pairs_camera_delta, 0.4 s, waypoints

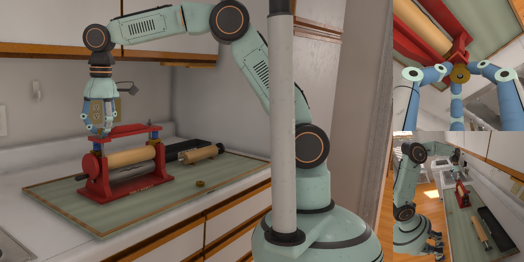R -268 -3 962, -3 98 20, -39 17 -91, 22, tips 0 -17 146, 17 12 146, -17 5 145. Base. Camera 426, 4 -98 -21

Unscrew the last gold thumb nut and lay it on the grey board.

position x=+2 y=+1 z=-2 rotation rx=+1.8 ry=-49.8 rz=-10.4 grip=-14 thumb thumb_x=+0 thumb_y=+12 thumb_z=-6 index index_x=-12 index_y=-18 index_z=-10 middle middle_x=+19 middle_y=+4 middle_z=-7 | base forward=+0 left=+0 turn_left=+0.0
